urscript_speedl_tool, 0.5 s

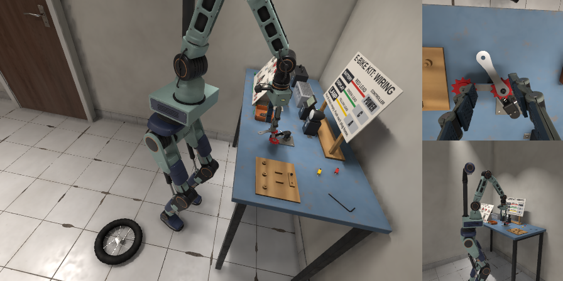R 324 529 749, 11 99 6, -13 -4 99, 54. Base. Camera 662, 7 66 75, 99 -11 0

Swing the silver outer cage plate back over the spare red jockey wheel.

speedl(in_tool([0.003, 0.010, 0.033, 0.07, 0.08, -0.40]), a=5)
rq_move(156)
set_base([0.000, 0.000, 0.000])
